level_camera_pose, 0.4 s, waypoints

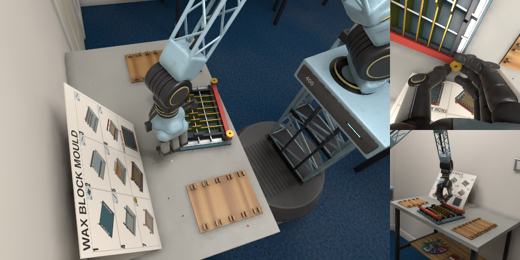R -8 744 394, 0 100 0, 54 0 -84, 16, tips 0 -19 175, 30 7 175, 0 20 179, -30 10 176. Camera 1610, 10 86 51, 99 -11 0
R498686348500600500554500416016t500500500i500500500m500500500r500500500

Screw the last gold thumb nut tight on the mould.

R498686348500600500553500415026t500494499i500509500m500506499r500507500
